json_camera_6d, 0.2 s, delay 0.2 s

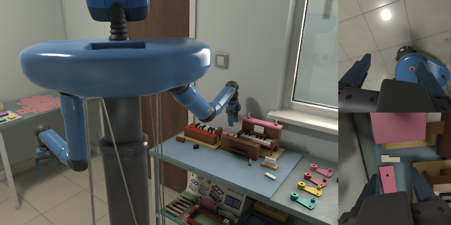R 394 60 1784, 11 95 30, -56 31 -77, 64. L -640 302 1561, 1 93 36, 92 -15 36, 94. Base. Camera 1563, -1 -93 -37
{"right": {"position": [0.394, 0.060, 1.784], "rotation": [0.819, 0.091, -0.567, -0.564, 0.310, -0.765], "gripper": 0.064}, "left": {"position": [-0.640, 0.302, 1.561], "rotation": [-0.387, -0.331, 0.861, 0.922, -0.153, 0.355], "gripper": 0.094}, "base": [0.000, 0.000, 0.000]}

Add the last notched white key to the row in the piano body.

{"right": {"position": [0.409, 0.116, 1.812], "rotation": [0.711, 0.245, -0.659, -0.703, 0.272, -0.658], "gripper": 0.064}, "left": {"position": [-0.641, 0.302, 1.561], "rotation": [-0.387, -0.331, 0.861, 0.922, -0.153, 0.355], "gripper": 0.094}, "base": [0.000, 0.000, 0.000]}
